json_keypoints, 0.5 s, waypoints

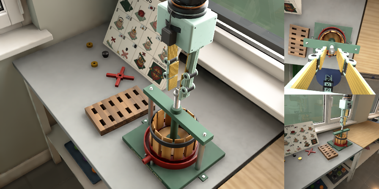R 799 34 292, -2 0 -100, -2 -100 0, 38. Base. Camera 319 -409 906, 44 55 -71, 78 -63 -1
{"arm": {"points": [801.7, 33.8, 412.0, 799.9, 62.9, 292.0, 798.7, 4.9, 292.0]}, "base": [0.0, 0.0, 0.000]}

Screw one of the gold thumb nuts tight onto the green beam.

{"arm": {"points": [812.4, 104.6, 452.0, 808.1, 139.2, 332.3, 812.1, 71.3, 331.8]}, "base": [0.0, -0.2, 0.000]}
